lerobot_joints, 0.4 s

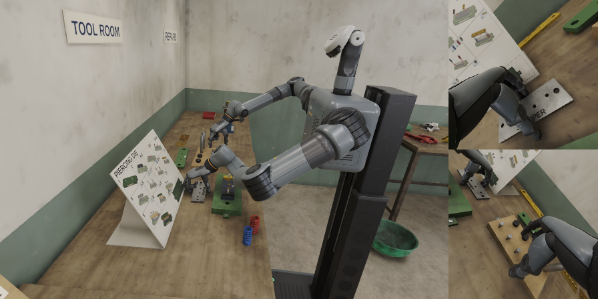R joints 16 96 -37 119 83 -32 5, 518 -359 113, -1 -1 -100, 88 48 -1, 53, tips 17 0 123, 28 94 125, 6 44 75, -13 40 67. L joints 53 28 -81 93 15 -75 94, 578 -26 15, 7 1 -100, -99 -9 -7, 65, tips 17 18 120, 25 -63 125, 6 -64 124, -13 -40 67. Torso joints 686. Base. Camera 385 976 633, 7 -92 -38, -99 -10 6
{"right_j1.pos": 16.5, "right_j2.pos": 96.4, "right_j3.pos": -37.0, "right_j4.pos": 118.6, "right_j5.pos": 82.8, "right_j6.pos": -32.0, "right_j7.pos": 4.8, "right_grip.pos": 55, "right_thumb_x.pos": 17.1, "right_thumb_y.pos": -0.4, "right_thumb_z.pos": 123.4, "right_index_x.pos": 27.8, "right_index_y.pos": 93.5, "right_index_z.pos": 124.9, "right_middle_x.pos": 5.6, "right_middle_y.pos": 43.7, "right_middle_z.pos": 75.1, "right_ring_x.pos": -13.1, "right_ring_y.pos": 40.4, "right_ring_z.pos": 66.9, "left_j1.pos": 53.1, "left_j2.pos": 27.8, "left_j3.pos": -81.3, "left_j4.pos": 92.7, "left_j5.pos": 14.7, "left_j6.pos": -74.7, "left_j7.pos": 94.4, "left_grip.pos": 68, "left_thumb_x.pos": 17.3, "left_thumb_y.pos": 17.8, "left_thumb_z.pos": 120.0, "left_index_x.pos": 25.0, "left_index_y.pos": -63.1, "left_index_z.pos": 124.6, "left_middle_x.pos": 5.6, "left_middle_y.pos": -64.2, "left_middle_z.pos": 124.5, "left_ring_x.pos": -13.1, "left_ring_y.pos": -40.4, "left_ring_z.pos": 66.6, "t1.pos": 685.5, "forward.pos": 0.0, "left.pos": 0.0, "turn_left.pos": 0.0}

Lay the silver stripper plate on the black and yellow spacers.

{"right_j1.pos": 16.7, "right_j2.pos": 96.0, "right_j3.pos": -37.0, "right_j4.pos": 118.3, "right_j5.pos": 82.8, "right_j6.pos": -32.3, "right_j7.pos": 4.7, "right_grip.pos": 54, "right_thumb_x.pos": 17.0, "right_thumb_y.pos": -0.3, "right_thumb_z.pos": 123.4, "right_index_x.pos": 27.7, "right_index_y.pos": 93.5, "right_index_z.pos": 124.9, "right_middle_x.pos": 5.6, "right_middle_y.pos": 44.4, "right_middle_z.pos": 74.6, "right_ring_x.pos": -13.1, "right_ring_y.pos": 40.5, "right_ring_z.pos": 66.9, "left_j1.pos": 53.0, "left_j2.pos": 27.6, "left_j3.pos": -81.5, "left_j4.pos": 92.1, "left_j5.pos": 14.9, "left_j6.pos": -74.4, "left_j7.pos": 94.3, "left_grip.pos": 53, "left_thumb_x.pos": 17.2, "left_thumb_y.pos": 3.0, "left_thumb_z.pos": 123.5, "left_index_x.pos": 25.1, "left_index_y.pos": -61.9, "left_index_z.pos": 124.1, "left_middle_x.pos": 5.6, "left_middle_y.pos": -60.8, "left_middle_z.pos": 124.3, "left_ring_x.pos": -13.5, "left_ring_y.pos": -40.5, "left_ring_z.pos": 66.5, "t1.pos": 685.1, "forward.pos": 0.0, "left.pos": 0.0, "turn_left.pos": 0.0}
